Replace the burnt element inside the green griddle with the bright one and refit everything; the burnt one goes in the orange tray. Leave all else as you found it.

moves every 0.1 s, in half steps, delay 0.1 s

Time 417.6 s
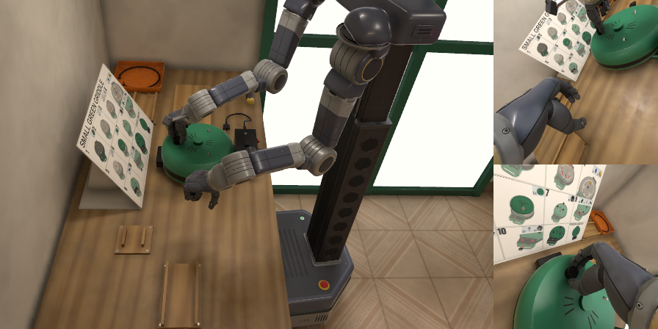C544 R462741532500600501444499583018t511530624i524564626m506562625r490543556l478542551e533695564 L489730456500600500583500444041t515481625i524426625m506425625r490460566l479461559e566704482

R500498498498546500500t510509498i498493498
R500498498500544500500
R500498498500538500500
R500496498498532500500
R500496498498524500500
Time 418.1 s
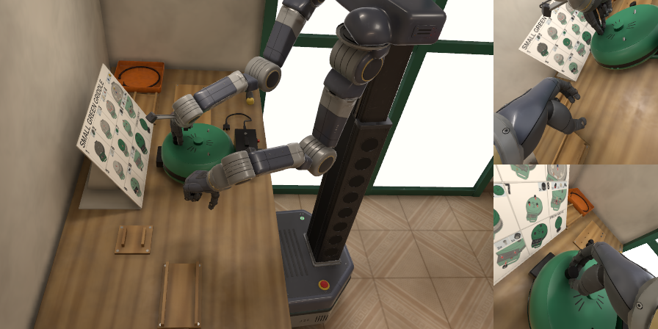C544 R462741531500600501478499598018t510530624i524564626m506561625r490543556l478542551e527688556 L489730456500600500583500444041t515481625i524426625m506425625r490460566l479461559e566704482

R500498498498512500500
hold
Ri498491497m500498499
R494496497
Rt505505499i499495499m500499500
Rt501500500i501500500m500499500
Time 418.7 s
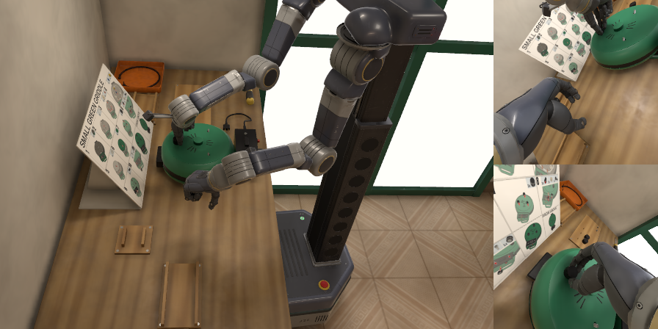C544 R462741531501600501484499599017t511530624i523565626m506559624r490543556l478542551e526686555 L489730456500600500583500444041t515481625i524426625m506425625r490460566l479461559e565704482

Rt500499500i500501500m500501500
Rt501497500i500502500m500503500
R496498500t501496500i500503500m500504500
Rt502493500i500506500m500509500r500499502l500499501
Rt503495500m500509500r500499504l500499504
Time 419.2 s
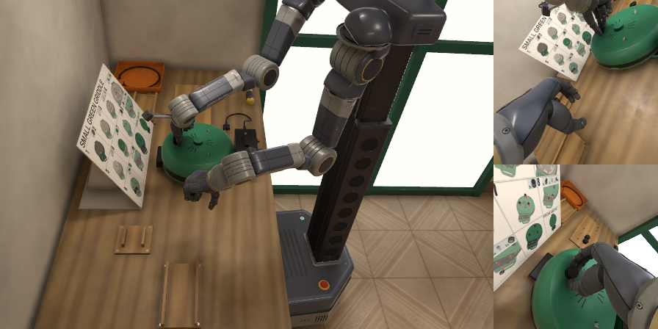C544 R462741531500600501484499599027t511525624i524569626m506565625r490542556l478541551e526686554 L489730455500600500583500444041t515481625i524426625m506425625r490460566l479461559e565704481

Ri500502499m500508500r500498507l500499503
R502494502m500503501l501499505
R502484502t501500501i500499500m500500501r500500502l500500503
R504472504r500500502l500500503
R503460506500498500500m500499500r500500502l500500502
